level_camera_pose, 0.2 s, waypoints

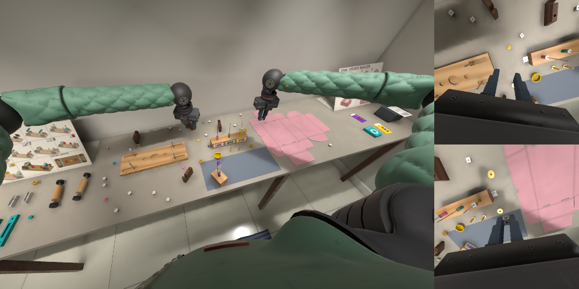R 243 504 625, 0 100 0, 98 0 18, 13. L -137 511 562, 4 98 18, 98 0 -21, 31. Base. Head -17 49. Camera 694, 0 76 65, 100 0 0
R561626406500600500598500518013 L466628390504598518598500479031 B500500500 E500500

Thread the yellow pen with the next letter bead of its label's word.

R548624408500600500597500525008 L453629387505599516596500471031
